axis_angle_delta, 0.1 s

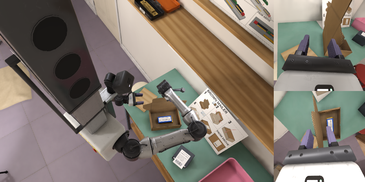R 514 -166 320, 31 -26 -91, -67 -75 -1, 40. L 415 26 178, 73 -67 -10, -68 -73 -2, 57. Base. Camera -105 -428 1594, 34 33 -88, 67 -74 -2

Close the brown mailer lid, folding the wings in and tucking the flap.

right position: 0.4 1.4 -0.7; rotation: -0.96 0.27 0.11 0.8
left position: 0.1 -0.8 0.2; rotation: -0.29 0.69 0.66 1.6
base: 0.0 0.0 0.0
